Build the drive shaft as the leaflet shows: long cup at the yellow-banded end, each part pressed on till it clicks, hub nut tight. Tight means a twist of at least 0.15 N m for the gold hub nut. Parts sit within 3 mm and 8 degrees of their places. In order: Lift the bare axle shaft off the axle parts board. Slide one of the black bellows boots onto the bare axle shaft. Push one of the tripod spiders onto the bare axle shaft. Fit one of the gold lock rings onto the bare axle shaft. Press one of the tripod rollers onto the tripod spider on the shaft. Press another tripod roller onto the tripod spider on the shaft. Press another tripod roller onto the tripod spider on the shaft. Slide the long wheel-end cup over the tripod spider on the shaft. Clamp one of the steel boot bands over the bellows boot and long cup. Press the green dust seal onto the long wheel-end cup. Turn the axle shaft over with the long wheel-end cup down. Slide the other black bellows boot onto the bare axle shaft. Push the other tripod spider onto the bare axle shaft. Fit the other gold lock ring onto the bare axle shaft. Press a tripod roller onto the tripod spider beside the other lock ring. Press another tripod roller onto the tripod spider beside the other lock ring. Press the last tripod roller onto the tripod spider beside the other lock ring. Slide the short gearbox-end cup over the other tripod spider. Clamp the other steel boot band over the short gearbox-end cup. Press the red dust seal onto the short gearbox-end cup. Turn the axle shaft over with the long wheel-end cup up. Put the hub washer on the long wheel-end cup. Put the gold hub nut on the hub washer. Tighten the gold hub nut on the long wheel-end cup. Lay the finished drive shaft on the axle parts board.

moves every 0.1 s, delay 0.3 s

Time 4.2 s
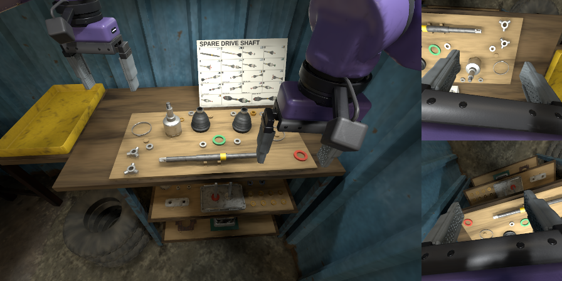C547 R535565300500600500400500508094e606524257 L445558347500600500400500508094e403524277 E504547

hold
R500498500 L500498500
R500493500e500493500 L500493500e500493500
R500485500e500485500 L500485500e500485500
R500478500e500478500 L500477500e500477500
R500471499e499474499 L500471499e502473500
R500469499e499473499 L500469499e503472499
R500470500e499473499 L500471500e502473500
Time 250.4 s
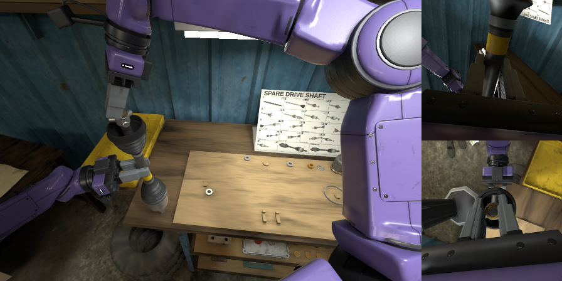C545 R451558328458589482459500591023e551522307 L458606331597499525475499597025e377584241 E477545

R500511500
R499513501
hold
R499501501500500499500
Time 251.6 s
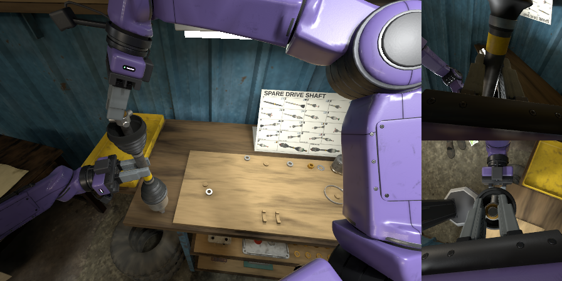C545 R451559328458589482459499591023e552523308 L458606331597499524476499597025e376584241 E477545

hold
R501497499
R501494500
R504487501500500501500
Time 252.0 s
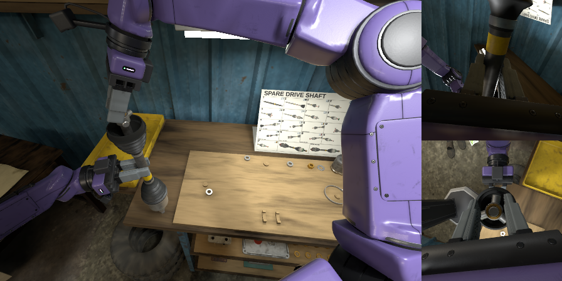C545 R451559328458589482459500591038e552523308 L458606331597499525475499597025e377584241 E477545

R508477502
R516474503499501505508
R529485503497502512500
R543502504495503520500
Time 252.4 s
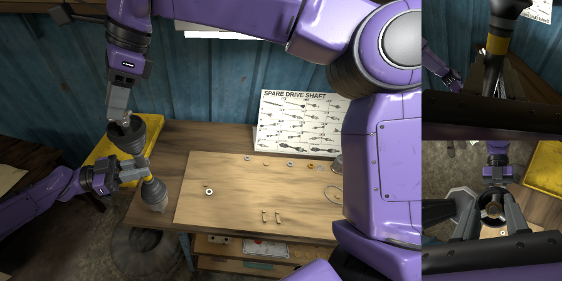C545 R452556328458589482459500591038e551522307 L458606331597499525475499597025e377584241 E477545

R555519504493504526500e596538510
R562529504491505529500e602555504
R564534502490506528500
R564535501490507525500
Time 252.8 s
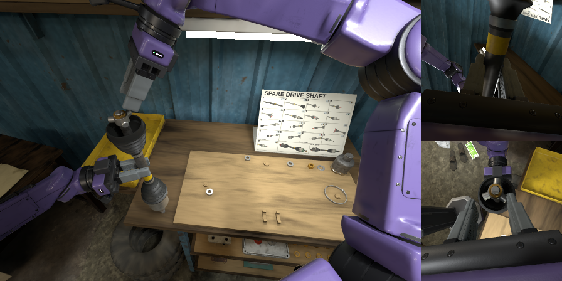C545 R462553330444580480462496592046e566524309 L458606331597498525475499597025e377584242 E477545

R563536500490507522500
R564537501489508519500
R565538503489508515500
R566539505489509512500 L501499500
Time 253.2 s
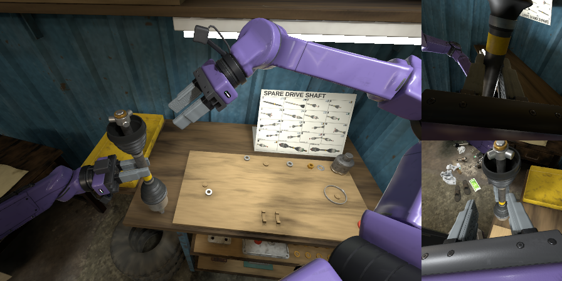C545 R484564331419555478471495596046e599546307 L457606331597499525475499597025e376584241 E477545

R566540507490510509500
R566542509490511506500
R565543511491511503500
R565545514492511500500
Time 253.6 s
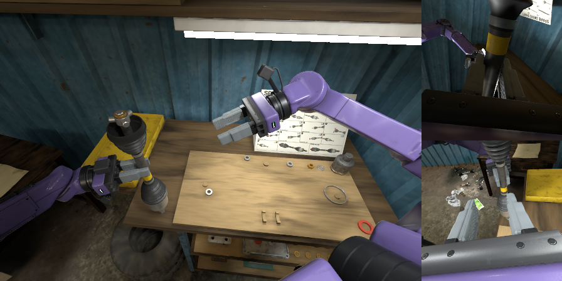C545 R507577332408535482482503598046e619575292 L457606331597499524476499597025e376584241 E477545

R566545516493512498500
R566547519494513496500e501514460
R565548522495514494500
R563549525496514492500
